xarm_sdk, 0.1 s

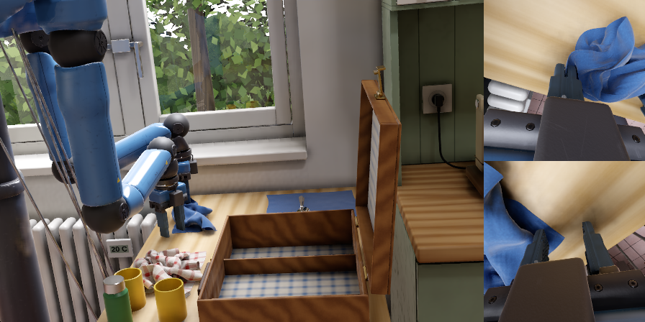R 297 11 17, 0 0 -100, -94 -35 0, 46. L 391 141 43, -1 -1 -100, -36 -93 1, 2. Base. Camera -185 -1514 659, 41 87 -28, 89 -45 -10
right.set_servo_cartesian([297.2, 11.1, 16.5, -179.9, 0.1, -69.8])
right.set_gripper_position(417)
left.set_servo_cartesian([390.5, 140.9, 43.5, 179.6, 0.2, -21.4])
left.set_gripper_position(18)
base.move(0.0, 0.0, 0.0)

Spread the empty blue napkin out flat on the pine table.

right.set_servo_cartesian([303.8, 14.1, 17.3, -179.8, 0.1, -69.8])
left.set_servo_cartesian([392.3, 141.9, 44.1, 180.1, 0.1, -20.9])
left.set_gripper_position(0)
base.move(0.0, -0.1, 0.0)
